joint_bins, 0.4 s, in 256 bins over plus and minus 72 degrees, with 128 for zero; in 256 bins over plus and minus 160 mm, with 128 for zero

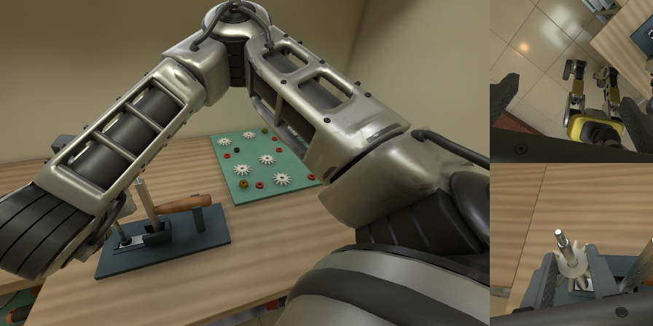R joints 112 14 -111 122 -124 94 124, 449 -53 1000, 76 -19 -62, -24 -97 0, 32. L joints -21 147 56 75 140 -115 36, 365 233 1300, 0 0 -100, 0 -100 0, 110. Torso joints 383. Base. Head -46 37. Camera 101 -62 1270, 56 -57 -60, -72 -70 0

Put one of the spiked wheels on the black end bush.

115 123 117 125 113 127 137 60 128 128 128 128 128 128 128 255 128 128 128 128 128 128
